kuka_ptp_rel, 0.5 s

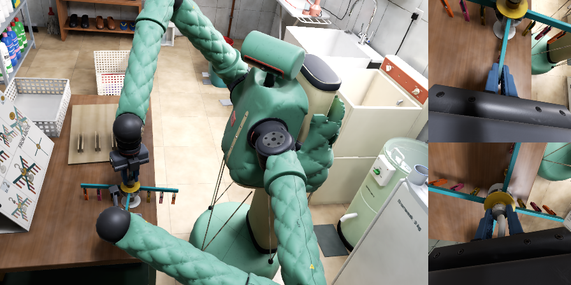R joints 139 -7 -123 101 -38 55 144, 574 267 949, 0 0 -100, -93 -35 0, 25. L joints 67 83 -61 117 -53 79 -65, 592 404 914, -8 -65 -75, -99 12 0, 7. Torso joints 486. Base. Camera 559 1081 1770, -23 -75 -62, -97 19 13

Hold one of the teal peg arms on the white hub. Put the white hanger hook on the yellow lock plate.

R: PTP_REL {A1 0.14, A2 -0.04, A3 -0.03, A4 0.13, A5 -0.18, A6 -0.34, A7 0.28}
R: GRIP(56.0)
L: PTP_REL {A1 -0.01, A2 0.05, A3 0.00, A4 0.04, A5 0.01, A6 -0.03, A7 -0.03}
L: GRIP(0.0)
